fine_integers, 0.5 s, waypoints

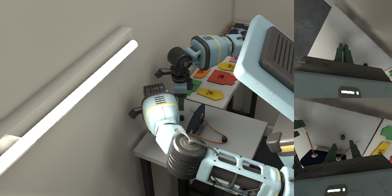R 599 -47 85, -1 1 -100, 41 -91 -1, 40. L 622 105 33, 1 -2 -100, 41 -91 2, 5. Base. Camera 123 891 969, 44 -65 -63, -86 -50 -9
59899,-4696,8512,-30618,-6626,105,3975,62178,10529,3347,30471,6593,84,477,0,0,0

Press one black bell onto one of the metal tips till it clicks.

59850,-4609,4282,-30616,-6995,46,3975,62198,10602,931,30699,6793,64,0,0,-6,0
